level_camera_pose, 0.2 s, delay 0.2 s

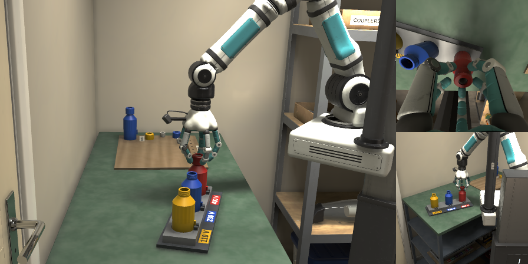R 19 432 1245, 0 100 0, 73 0 68, 48, tips 0 -31 146, 30 -10 146, 19 25 147, -19 26 146, -30 -10 147. Base. Camera 581, 1 27 96, 100 -4 0
R505608561500600500573500568048t500500500i500500500m500500500r500500500l500500500 B500500500

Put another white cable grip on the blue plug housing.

R505603562500600500573500568047m499500500
